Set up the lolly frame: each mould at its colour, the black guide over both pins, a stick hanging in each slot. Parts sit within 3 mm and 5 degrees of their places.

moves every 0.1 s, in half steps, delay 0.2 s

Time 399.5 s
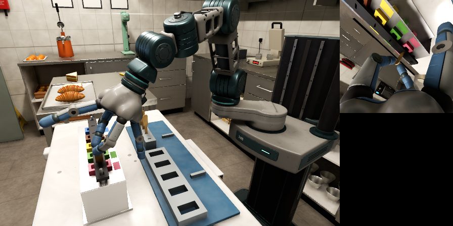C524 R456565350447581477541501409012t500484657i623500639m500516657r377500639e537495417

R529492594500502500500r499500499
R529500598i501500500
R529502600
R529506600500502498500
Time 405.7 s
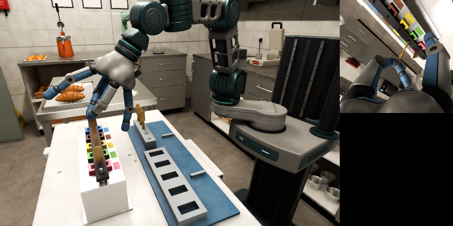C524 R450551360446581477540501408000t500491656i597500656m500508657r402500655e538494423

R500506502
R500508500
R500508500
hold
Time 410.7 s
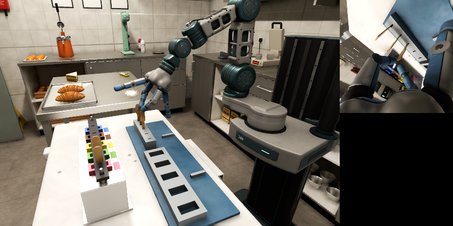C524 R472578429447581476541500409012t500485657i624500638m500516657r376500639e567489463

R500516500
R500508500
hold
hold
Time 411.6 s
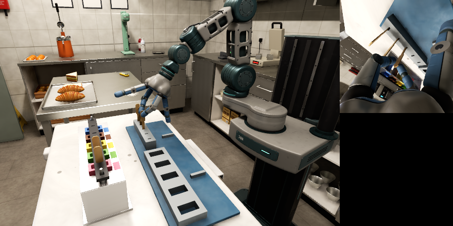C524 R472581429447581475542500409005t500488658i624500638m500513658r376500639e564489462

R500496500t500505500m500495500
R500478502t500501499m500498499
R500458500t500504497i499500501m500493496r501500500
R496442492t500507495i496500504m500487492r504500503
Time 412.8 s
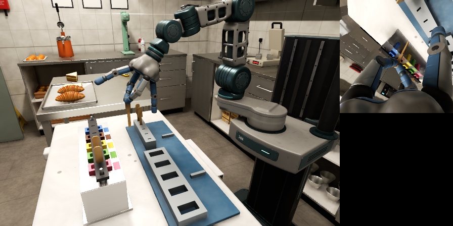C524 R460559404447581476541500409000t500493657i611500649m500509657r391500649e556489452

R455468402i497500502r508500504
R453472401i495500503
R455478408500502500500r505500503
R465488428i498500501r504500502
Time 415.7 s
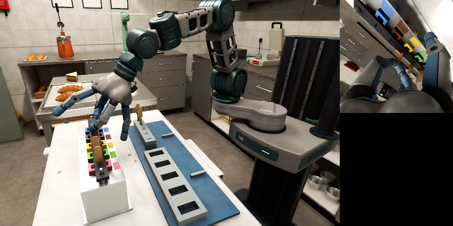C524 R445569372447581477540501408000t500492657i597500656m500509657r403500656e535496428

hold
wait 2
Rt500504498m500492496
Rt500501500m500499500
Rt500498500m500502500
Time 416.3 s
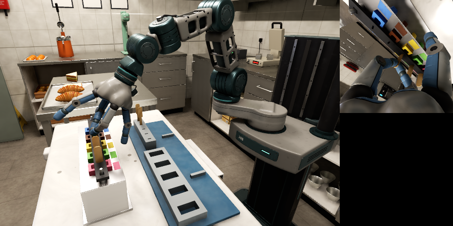C524 R445570372447581477540501408000t500492657i597500656m500509657r403500656e535496428

Rt500496500m500504500
Rt500494499i508500496m500506499r492500496
Rt500494500i514500492m500505500r486500492
Ri515500491r481500488
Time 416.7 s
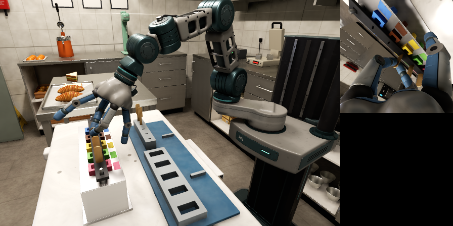C524 R445570372447582477540501408005t500488657i599500655m500513657r401500655e534496428

Ri517500489r483500489
R500488500i513500490r488500491
R500470500i509500493r493500494
R508462518i505500496r495500496
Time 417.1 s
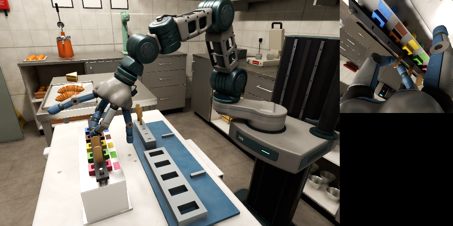C524 R445568372447581477540501408012t500484657i620500642m500516657r380500642e535496428

R519470550
R529482582i502500498
R535494598
R537504602500502498500
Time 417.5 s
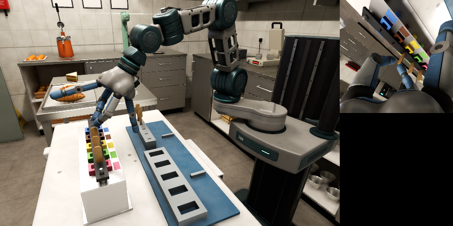C524 R448563381446581477540501408013t500484657i623500639m500516657r376500638e541493436

R537508602
R537512604500502500500
R539514604
R539514602500502500500
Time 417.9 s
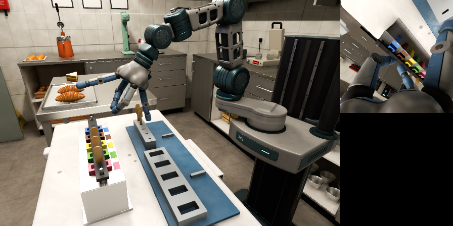C524 R457565406446581478539501408013t500484657i624500638m500516657r376500638e552490450

R537516602
R535520600498502500500
R535524596e542500542
R529526580
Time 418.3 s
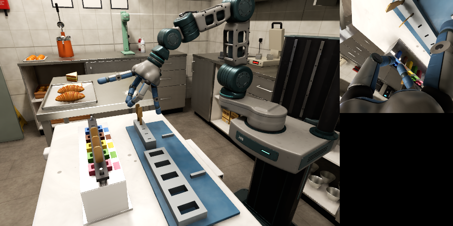C524 R464569427445581478538500407013t500484657i624500638m500516657r376500638e563489460

R521524558
R510520530
R504510512
hold
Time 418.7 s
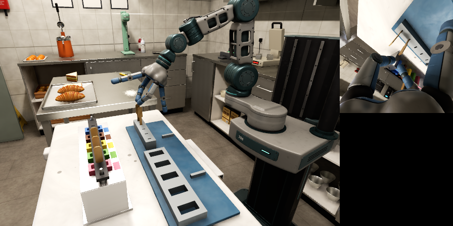C524 R468573437445581477538500407013t500484657i624500638m500516657r376500638e567489465

hold
hold
R498512500500496500500
R498524502500492500500
R498532504500492500500
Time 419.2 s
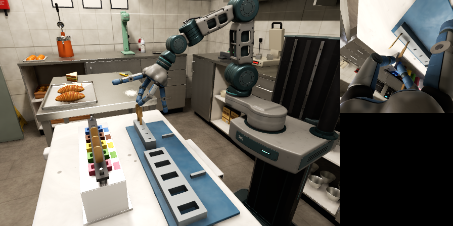C524 R468573438445581477538500408013t500484657i624500638m500516657r376500638e567489465

R500532502
R500526500
R500516498
hold
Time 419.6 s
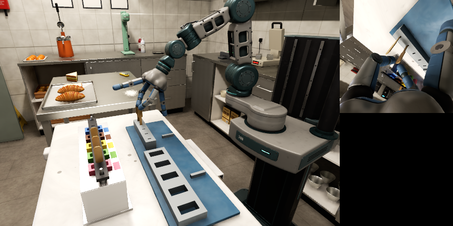C524 R468580438446581475542500409013t500484657i624500638m500516657r376500638e563490465

R502502500
hold
R500500500
hold
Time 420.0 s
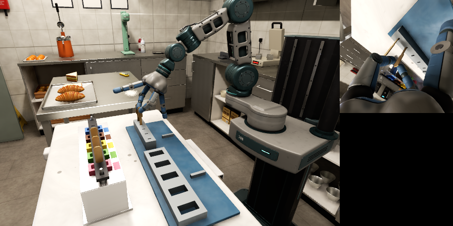C524 R468581438446581475542500409013t500484657i624500638m500516657r376500638e563490465

Rt500504500m500495500
hold
Rt500504500m500495500
Rt500504500m500495500
Rt500504500m500495500
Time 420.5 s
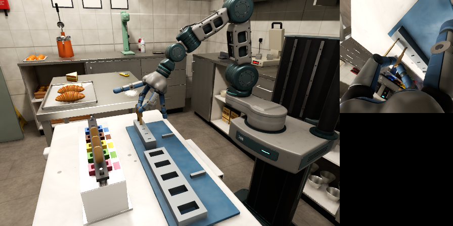C524 R468581438446581475542500409004t500488657i624500638m500511657r376500638e563490465

Rt500504500m500495500
R500490500t500501499m500497498
R500470500t500504497i498500502m500491494r502500502
R496450498t500508495i495500505m500486491r506500505
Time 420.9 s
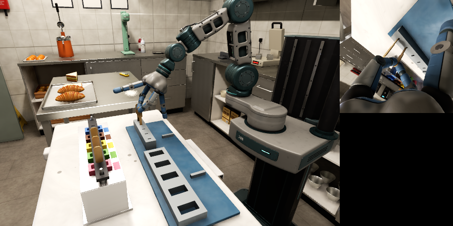C524 R468581438446581475542500409000t500490658i624500638m500509658r376500638e563490465

R492438490t500509495i493500506m500486491r507500506
R482438468t500509495i493500506r507500506
R467446440i493500505r507500505
R455452418502502500500i493500505m500487492r507500505
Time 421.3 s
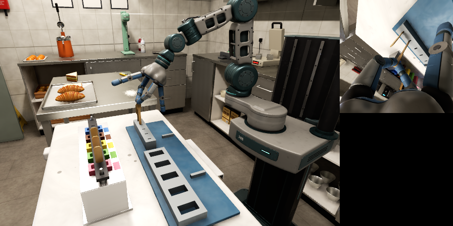C524 R466567434446581475542500409000t500491656i617500645m500507657r383500645e567489464

R451458407i493500505r507500505
R451460405i493500505r507500505
R451462407500502500500i493500505r507500505
R451464405
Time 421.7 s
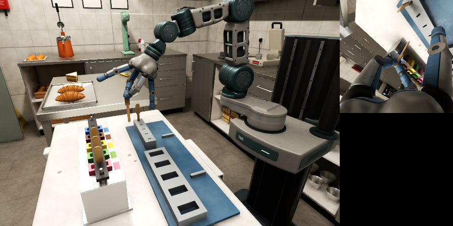C524 R457559417446581476541500409000t500491656i609500650m500507657r391500650e557489457

R451468403500502500500i499500500r501500500
R451470405i503500498r497500498
R451474407
R459482420i498500501r502500501e449518445
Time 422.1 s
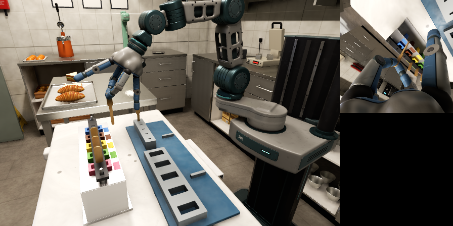C524 R447552397447582477540500408000t500491656i606500652m500507657r394500652e545491445

R471494440i498500501r502500501e460516458
R482502466e476512476
R492506486i498500501r502500501
hold
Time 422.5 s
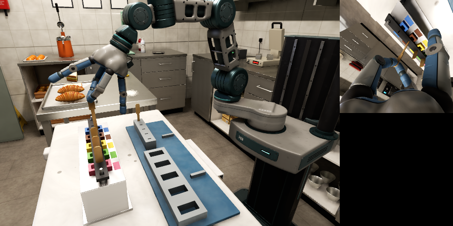C524 R440551384447581477540500408000t500491656i605500652m500507657r395500652e537494436

Ri497500502r503500501
hold
R500502500r503500501
Ri500500499r505500502
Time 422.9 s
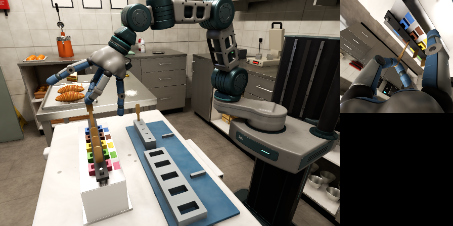C524 R440551384446581477540500408000t500491656i603500654m500507657r398500654e536494436

hold
R498500502
R498500504i496500502
R498502504
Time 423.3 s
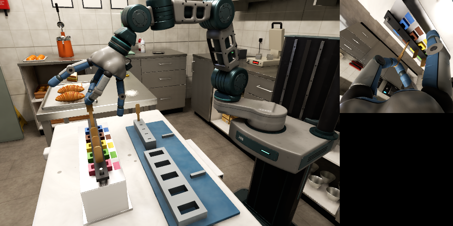C524 R440551384446581477540500408000t500491656i603500653m500507657r402500655e536494436

hold
R500504500
R500506500
R500506500
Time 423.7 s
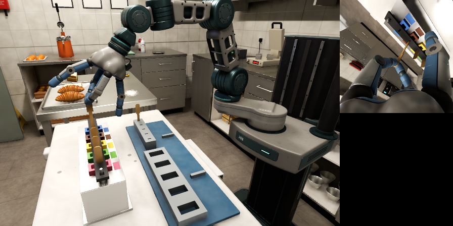C524 R439552385446581477540500408000t500491656i599500655m500507657r402500655e536494436

R502506500
hold
R500502500
hold
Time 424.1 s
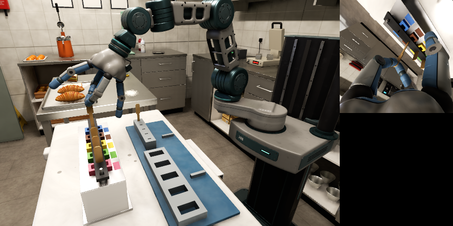C524 R439553385446581477540500408000t500491656i598500656m500507657r402500655e536494436

hold
hold
R502520498
R502540498502500500500
R502558498
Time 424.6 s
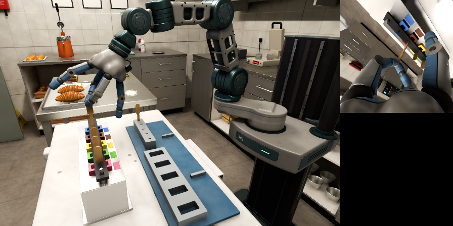C524 R439555384446581477540500408000t500491656i598500656m500507657r402500655e536494436

R502562498
R502556498
R502544500502500500500
R500524500
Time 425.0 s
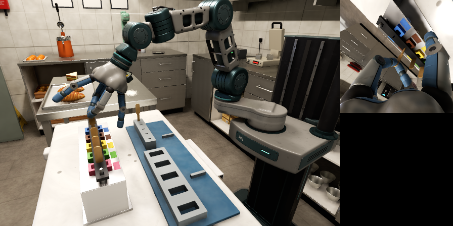C524 R440565384446581478540501408000t500491656i598500656m500507657r402500655e534496435

hold
hold
hold
Rt500506497i499500500m500492496
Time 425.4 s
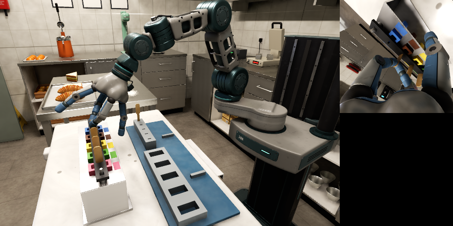C524 R440570384446581478540502408000t500491656i598500656m500507657r402500655e534496434

Rt500501499i499500500m500498499
Rt500498500i501500500m500501500
Rt500496500i501500500m500503500
Rt500496500m500504500
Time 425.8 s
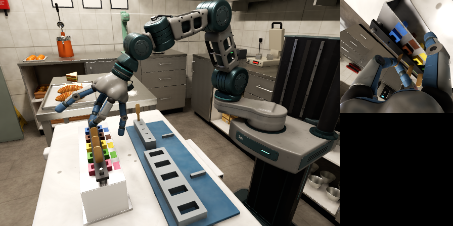C524 R440570384446582478540502408000t500489657i598500656m500509657r402500655e534496434

hold
Ri510500494m500504500r489500494
Ri515500491m500504500r482500490
R500494500t500499501i515500491
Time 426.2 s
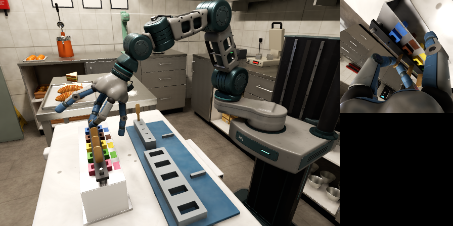C524 R440570384446582478540502408007t500486657i600500655m500512657r401500655e534496434

R500476500i514500490r487500491
R504462510t500499501i512500491r489500491
R518466538
R527478570i505500495
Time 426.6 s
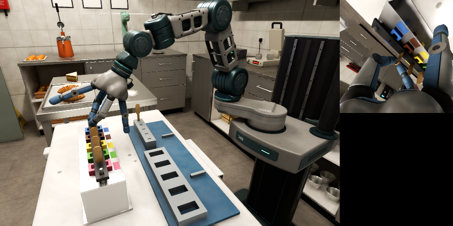C524 R440566384446581478540502408011t500485658i619500643m500515657r382500643e535495435

R535492592498500500500r497500498
R539502598498500500500
R541508598498502500500
R539510598
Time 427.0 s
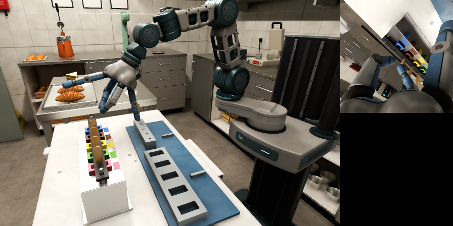C524 R447563402446581478540501408012t500485658i623500639m500515657r376500638e545492447

R539512600
R539514600500502500500
R539516600498502500500
R539520598
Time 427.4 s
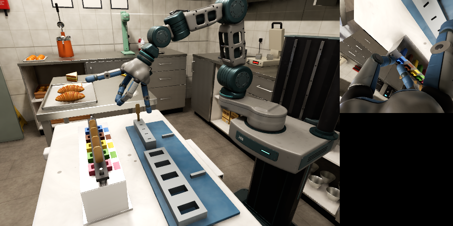C524 R456566425445580478538501408012t500485658i624500639m500515657r376500638e556490458

R537524594500502498500
R533526582
R525526560
R516522538
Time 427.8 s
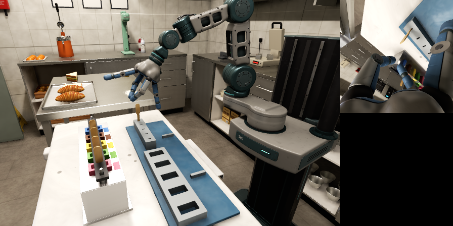C524 R463570442445581478538500407012t500485658i624500638m500515657r376500638e564489465

R506512518
hold
hold
hold
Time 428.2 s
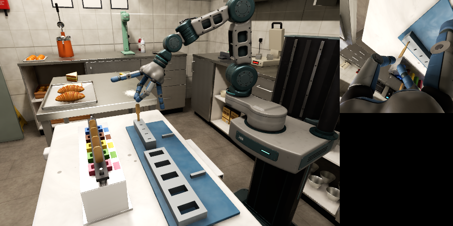C524 R465573447445581478538500407012t500485658i624500638m500515657r376500638e565489466

R500512500498494500500
R500524502498490500500
R500534504500492500500e482510512
R500534500
R500524500
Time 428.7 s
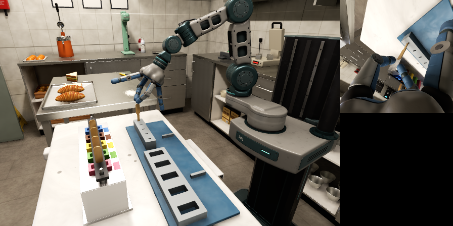C524 R465577447447581475542500409012t500485658i624500638m500515657r376500638e562490468

R500516498
hold
hold
hold
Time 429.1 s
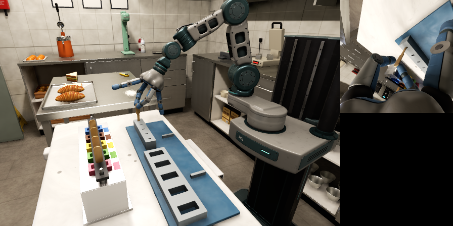C524 R465581447447581475542500409012t500485658i624500638m500515657r376500638e560491468

Rt500506500m500496501
hold
R500500500t500506499m500495500
Rt500506500m500494500
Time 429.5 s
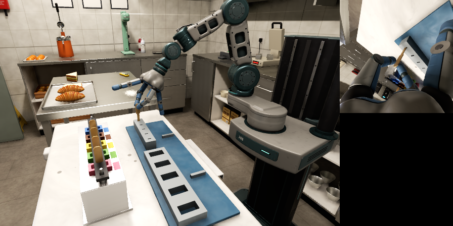C524 R465581447446581475542500409005t500489658i624500638m500513658r376500638e560491468

R500490500t500504500m500494500
R500470502t500502499m500496498
R498450498t500505495i498500502m500490493r502500502
R494440492t500509493i494500505m500485489r506500505
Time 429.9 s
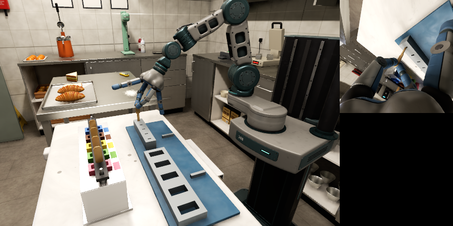C524 R465579447446581475542500409000t500492659i624500638m500510659r376500638e562491468

R480440472i493500506r507500506
R465446444t500509495i493500506m500486492r507500506
R453452419i493500505r507500505
R449456409500502500500i493500505r507500505
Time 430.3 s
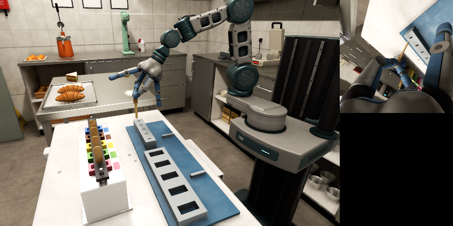C524 R461566442446581475542500409000t500493656i617500644m500509657r382500644e563490466

R447460411i493500505r507500505
R447462411502502498500i493500505r507500505
R447464409502502498500i493500504r507500505
R447466407i496500502r505500503
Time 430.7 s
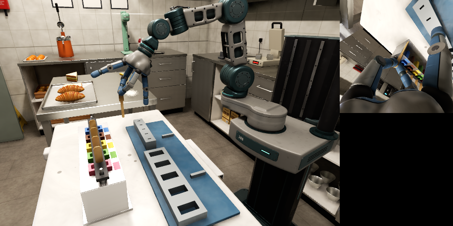C524 R450558423447581476541500409000t500493656i609500650m500509657r391500650e553490458

R447470407500502500500i498500501r501500500
R449474411i496500502r498500499
R457484424i495500502r501500500
R469494444
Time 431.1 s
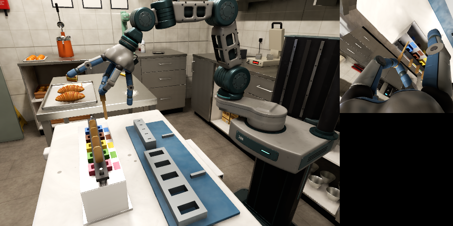C524 R439551404448582477540500408000t500493656i604500653m500509657r394500652e540493446

R480502468500502502500i496500502r501500501
R490506486i497500502r504500502
hold
Rr500500499
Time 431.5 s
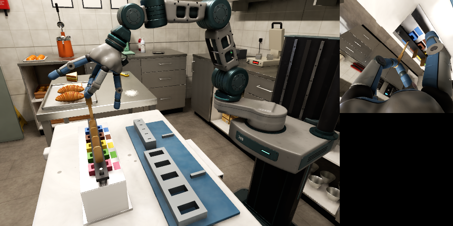C524 R434551396447582477539500408000t500493656i598500656m500509657r397500654e535494440

Ri499500500r501500500
Rr503500501
Rr505500502
hold
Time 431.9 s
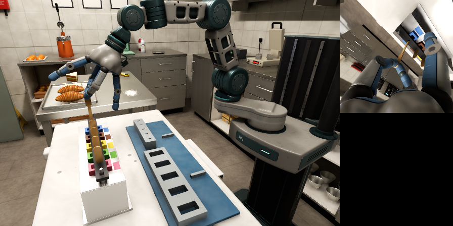C524 R434551396447582477539500408000t500493656i597500656m500509657r399500654e535494440

R500502502
R500504502
R500506500
R500506500
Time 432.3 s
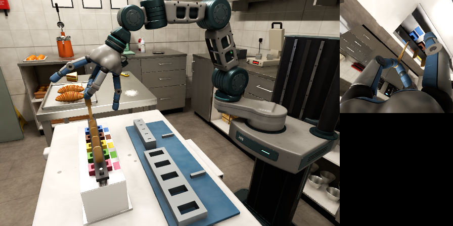C524 R434552396447582477539500408000t500493656i597500656m500509657r402500655e535494440

R500506500
R500506500
hold
hold
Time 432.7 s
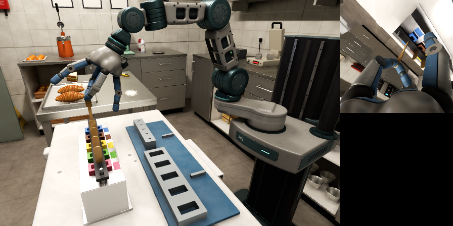C524 R434553396447582477539500408000t500493656i597500656m500509657r403500655e535495440

hold
R502520500
R502540500e496510506
R502558500
R500562502500498500500
